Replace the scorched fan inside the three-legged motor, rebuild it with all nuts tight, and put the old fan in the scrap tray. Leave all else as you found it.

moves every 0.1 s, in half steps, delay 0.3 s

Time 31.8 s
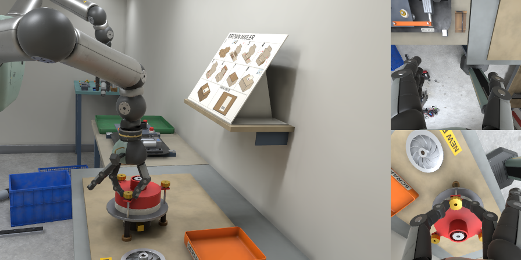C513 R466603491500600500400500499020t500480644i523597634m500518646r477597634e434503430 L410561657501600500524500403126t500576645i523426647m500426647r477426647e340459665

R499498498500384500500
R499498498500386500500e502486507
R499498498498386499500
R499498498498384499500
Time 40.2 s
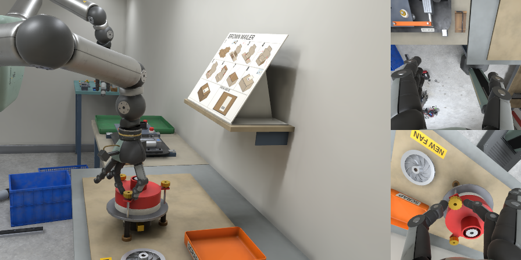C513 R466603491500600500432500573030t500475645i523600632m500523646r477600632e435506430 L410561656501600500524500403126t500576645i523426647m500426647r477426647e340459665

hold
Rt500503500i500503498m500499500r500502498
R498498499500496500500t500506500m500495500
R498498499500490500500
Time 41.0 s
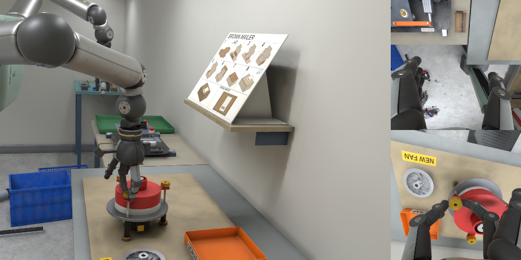C513 R466603491500600500443500582024t500478646i523602629m500520647r477599632e435505430 L410561656501600500524500403126t500576645i523426647m500426647r477426647e340459665

R498498499500388500500t500518493m500477490r500496503
R498498499500384500500i500494505m500478491r500494504
R498498499500386500500i500494505r500494505e502490507
R498496501500384500500i500493505r500493504
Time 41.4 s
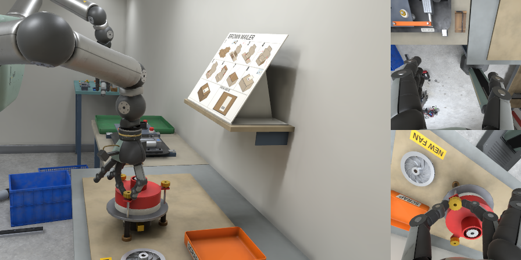C513 R466603491500600500409500541020t500479645i523599632m500517646r477598634e434504430 L410561656501600500524500403126t500576645i523426647m500426647r477426647e340459665

R496496501498382499500i500493505r500493504
R496498499498382499500r500493504e503490505
R498498499500384500500i500495503r500493504
R496496501500386500500r500493504e501486504
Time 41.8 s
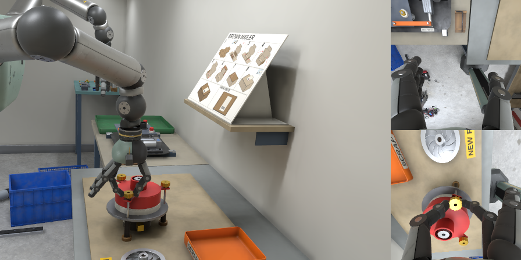C513 R466603491500600500410500457020t500480645i523591638m500517646r477589639e434502430 L410561656501600500524500403126t500576645i523426647m500426647r477426647e340459665

R496496501500384500500
R498496499498384499500i500497502m500478490
R498496499498384499500e504486509
R496494501500386500500
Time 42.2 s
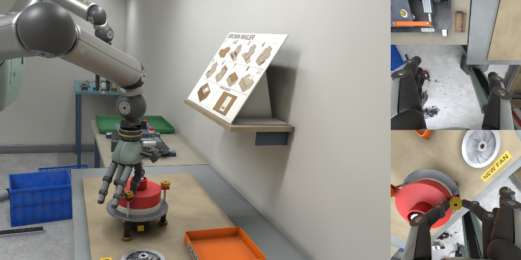C513 R466603490500600500475500403020t500480645i523586641m500517646r477581644e435499431 L410561656501600500524500403126t500576645i523426647m500426647r477426647e340459665

R496494499500386500500
R498494499500392500500i500501499m500477490r500499500e502484509
R498494499500432500500
R498494499500478500500
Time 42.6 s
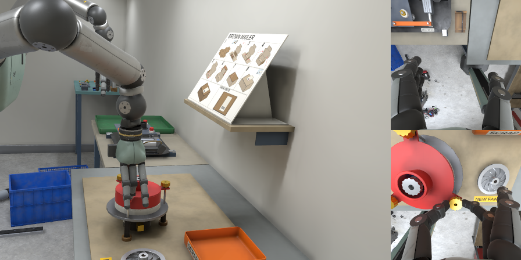C513 R466603491500600500558500418020t500480645i523584643m500518646r477580645e435497432 L410561657501600500524500403126t500576645i523426647m500426647r477426647e340459665

Ri500498501r500499500
R498494499500500500500
R498498499
hold
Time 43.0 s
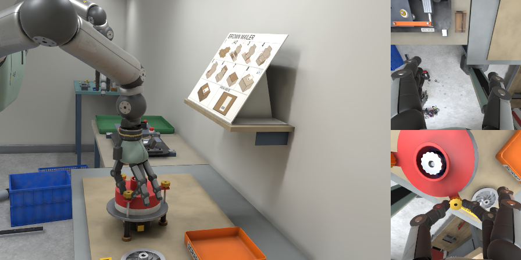C513 R466603491500600500586500448020t500480645i523583643m500518646r477578645e435496433 L410561656501600500524500403126t500576645i523426647m500426647r477426647e340459665

hold
hold
R498498499
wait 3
Rt500515494i500499500m500478490
R498496499500504500500t500507498m500489496
R496494499500510500500t500499500i500501500m500500501
R496494499500520500500i500501500m500501500
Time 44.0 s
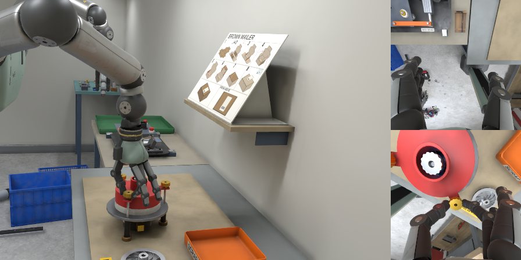C513 R466603491500600500585500448020t500480645i523582644m500518646r477578645e435496433 L410561656501600500524500403126t500576645i523426647m500426647r477426647e340459665

R496496499500536500500
R497498497500568500500t500499500m500500499
R499498498500598500500m500500499
R498500499501610498500t500497499m500502499e502506501
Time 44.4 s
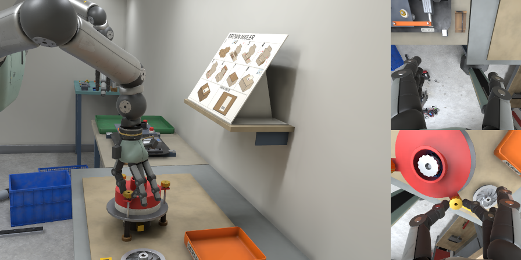C513 R466602491500600500576500435024t500478645i523583643m500520647r477578645e435496433 L410561656501600500524500403126t500576645i523426647m500426647r477426647e340459665

R498500499501614498500m500502500
R496500499502614501500t500499500m500501500
R496500499502612501500i500507495m500501500r500509495
R496500499500614500500i500513491r500517491e502510499
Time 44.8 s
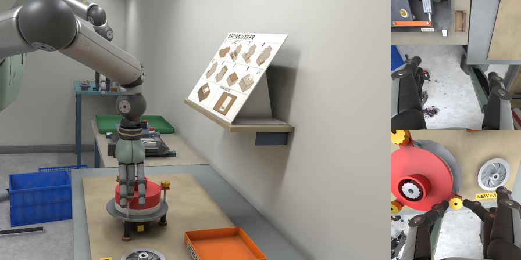C513 R466602491500600500507500400028t500476644i523583644m500522646r477578645e435498432 L410561656501600500524500403126t500576645i523426647m500426647r477426647e340459665

R496498499500612500500t500499500i500515489
R498498501500614500500i500512492r500512492
R498500501501614498500i500507495r500509493e503508503
R498500499501616498500i500504497
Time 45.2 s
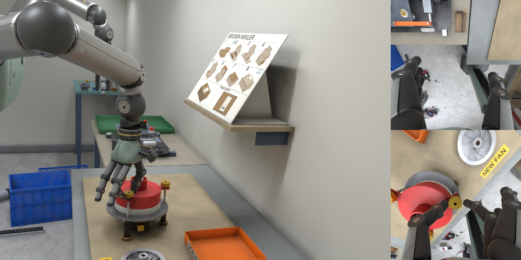C513 R466602490500600500429500429029t500476645i523593636m500522646r477592638e434501431 L410561656501600500524500403126t500576645i523426647m500426647r477426647e340459665

R500498500502614501500i500502498r500505496
R498500499502614501500i500502498e502508501
R498500499500612500500
R498498499500614500500r500501499
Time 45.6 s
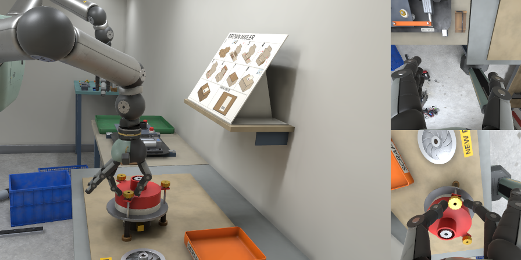C513 R466603491500600500402500518030t500475645i523601631m500522646r477601630e434504430 L410561656501600500524500403126t500576645i523426647m500426647r477426647e340459665

R498500499500606500500i500501499
R498500499500568500500e502500501
R498498499501524498500
hold
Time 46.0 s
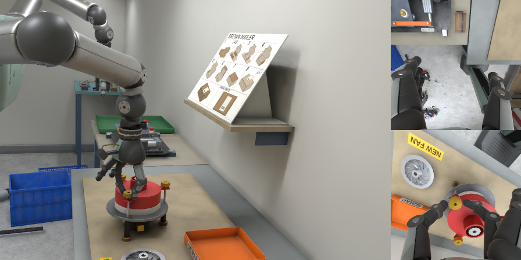C513 R466603491500600500439500579030t500475645i523602629m500522646r477602629e435506430 L410561656501600500524500403126t500576645i523426647m500426647r477426647e340459665

hold
R498498499500494500500t500501500
R498498499500490500500t500505500m500496500
R498500499500484500500
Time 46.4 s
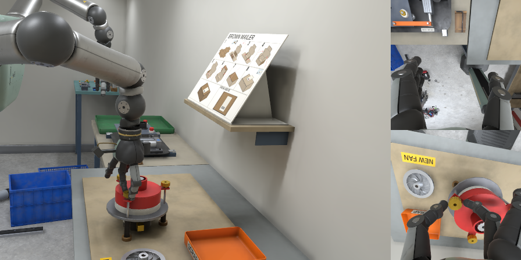C513 R466603491500600500447500585030t500475645i523603629m500522646r477603629e434505430 L410561656501600500524500403126t500576645i523426647m500426647r477426647e340459665

R498500499500470500500
R498500499500436500500t500499500m500496501
R498498499500404500500t500501500m500499500
R498498499500388500500t500507498i500497502m500491497r500497502e502488507
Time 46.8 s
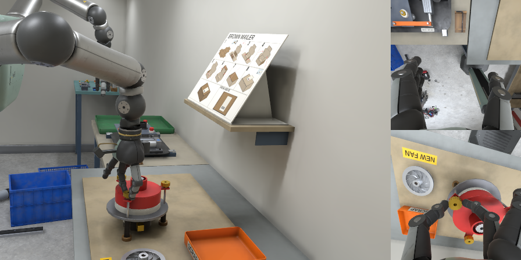C513 R466603491500600500436500577024t500478645i523603629m500519646r477603629e434505430 L410561656501600500524500403126t500576645i523426647m500426647r477426647e340459665

R496498499498386499500t500514495i500495504m500483492r500494505
R497498497498386499500t500517494i500494505m500478490r500494505
R499498498499384502500i500494505r500494505e503490505
R499498498499386502500t500516494i500494505m500478491r500494505
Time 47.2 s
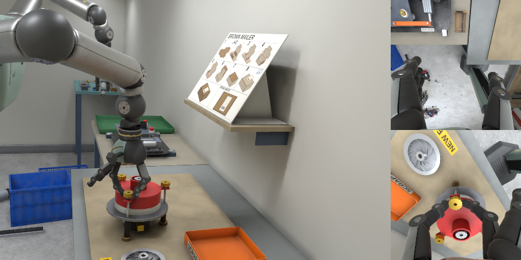C513 R466603491500600500400500498021t500479645i523599632m500517646r477599632e434503430 L410561657501600500524500403126t500576645i523426647m500426647r477426647e340459665

R499498498498384499500i500493505r500493505
R498498499499386498500i500493504r500493504e502488507
R498498499500384500500i500493504r500493504
R499496498500384500500i500493504r500493504
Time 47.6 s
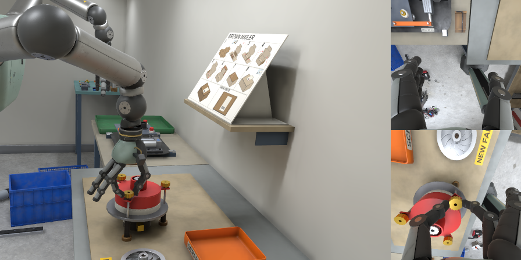C513 R466603491500600500436500423020t500480645i523592638m500517646r477591638e435502431 L410561657501600500524500403126t500576645i523426647m500426647r477426647e340459665

R499496498500386500500i500494504r500493504e502488507
R498498499500386500500i500494503r500493504
R500496500500384500500i500493503
R498496499498386499500e502506501
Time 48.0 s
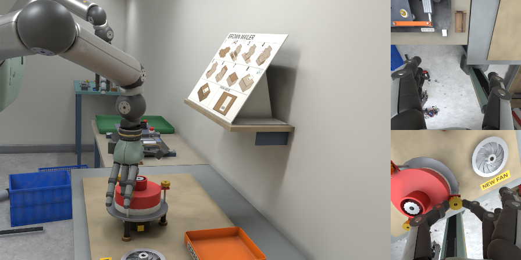C513 R466603490500600500507500400020t500480644i523584642m500518646r477584642e434499431 L410561656501600500524500403126t500576645i523426647m500426647r477426647e340459665

R498496499498392499500
R498498499500432500500
R500498500500476500500
hold
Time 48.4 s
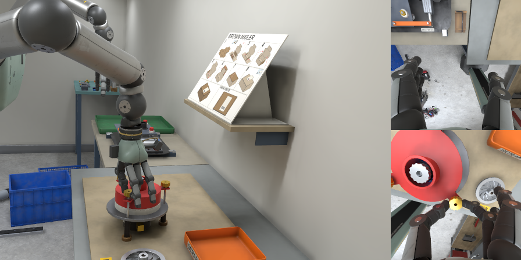C513 R466602491500600500583500445020t500480644i523578644m500518646r477579645e435499432 L410561656501600500524500403126t500576645i523426647m500426647r477426647e340459665

hold
R498486499
R497474503500504500500
R500458523500520500500
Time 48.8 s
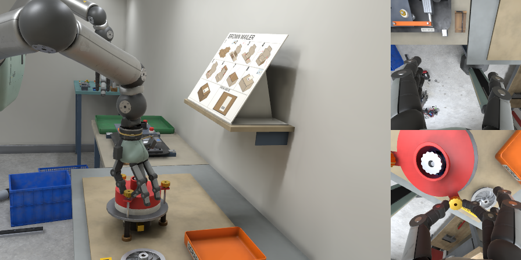C513 R467602491500600500585500448020t500480644i523578644m500518646r477579645e435499432 L410561656501600500524500403126t500576645i523426647m500426647r477426647e340459665

R505448547500542500500
R511456580500568500500e536472564
R516472606500590500500e550484589
R518488621501604498500e553496600
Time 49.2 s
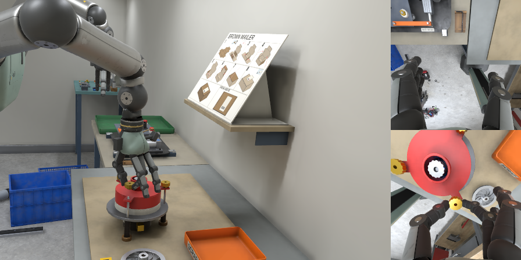C513 R467594496500600500576500435020t500480644i523578645m500518646r477579645e436495435 L410561656501600500524500403126t500576645i523426647m500426647r477426647e340459665

R517500623502610499500e549508607
R517508625502612499500e542508616
R517516625502612499500e534508624
R517522623502610499500e527524626
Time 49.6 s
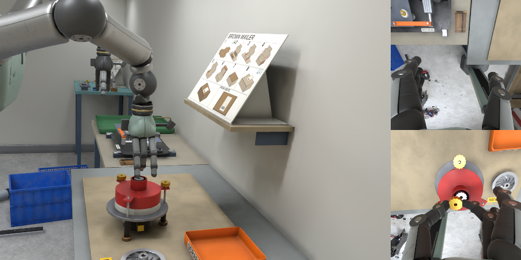C513 R472592524500600500501500400020t500480644i523578645m500518646r477579645e447493456 L410561657501600500524500403126t500576645i523426647m500426647r477426647e340459665

R517530623502612499500e519534626
R519538619502610499500e508536629
R519546619501608498500e499550631
R517554611501602498500e490568626
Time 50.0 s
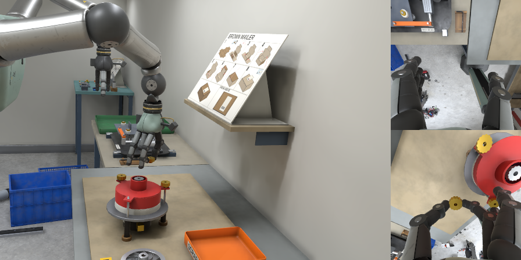C513 R475596549500600500434500424020t500480644i523578645m500518646r477579645e453498483 L410561657501600500524500403126t500576645i523426647m500426647r477426647e340459665

R516566606502598499500
R516580592502586499500
R512592576501572498500
R507590548501548496500
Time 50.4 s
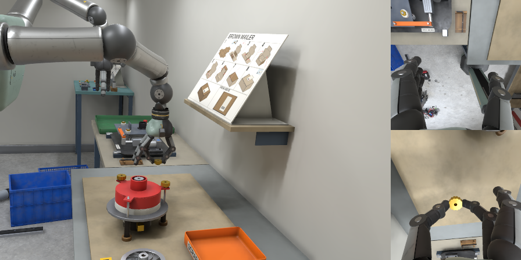C513 R479609575499600500400499492020t500480644i523578645m500518646r477579645e451511511 L410561657501600500524500403126t500576645i523426647m500426647r477426647e340459665

R504580524501526496500
R505558504
R501538498e478526527
R500520494e489514511
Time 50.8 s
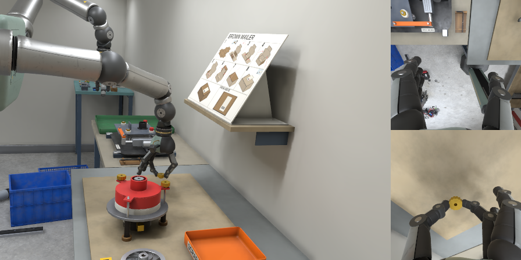C513 R481628587499600499405500531020t500480644i523578645m500518646r477579645e440529531 L410561657501600500524500403126t500576645i523426647m500426647r477426647e340459665

R497510495
hold
hold
hold
